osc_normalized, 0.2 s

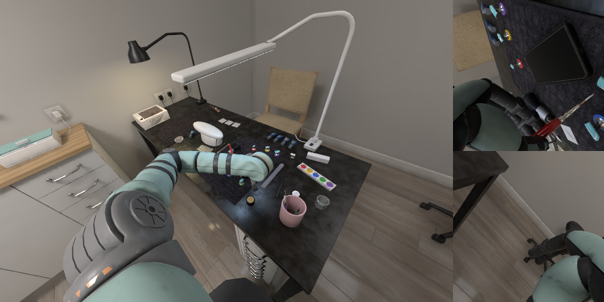R 446 -230 137, 0 0 -100, 100 0 0, 81, tips 13 -10 103, 18 89 104, 3 90 105. L 455 400 100, -23 81 -54, -97 -14 21, 5, tips 13 -29 105, 21 -45 106, 6 -48 106. Base. Head 46 35. Camera 142 64 586, 46 59 -66, 71 -69 -12

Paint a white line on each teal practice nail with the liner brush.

[0.000, 0.000, 0.000, 0.000, 0.000, 0.000, -1.00, 0.000, 0.000, 0.000, 0.000, 0.000, 0.000, 0.000, 0.000, 0.000, -0.004, -0.002, 0.041, 0.000, 0.000, 0.000, 1.00, 0.000, 0.000, 0.000, 0.000, 0.000, 0.000, 0.000, 0.000, 0.000, 0.000, 0.000, 0.000, 0.000, 0.000]
